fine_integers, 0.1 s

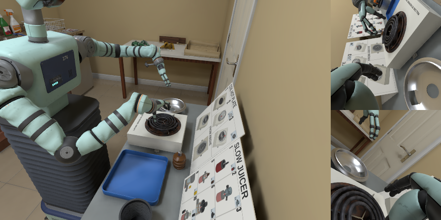R 522 88 907, 16 30 -94, 45 83 34, 79, tips 13 -7 104, 18 84 106, 3 86 106. L 479 397 935, 41 13 -90, -41 91 -6, 81, tips 13 22 97, 18 -100 98, 3 -100 99. Camera 679 -607 1398, -16 82 -55, 98 22 3
52184,8758,90669,7372,29227,5134,7927,1265,-688,10437,1773,8432,10581,341,8567,10551,47914,39746,93543,-5887,26319,481,8060,1251,2158,9696,1767,-9974,9798,333,-9997,9924

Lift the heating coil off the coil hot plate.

52313,9013,90535,7387,29270,5049,7902,1267,-688,10497,1780,8545,10581,340,8569,10547,47926,39752,93521,-5877,26323,478,8060,1254,2170,9691,1747,-10004,9830,332,-9992,9922
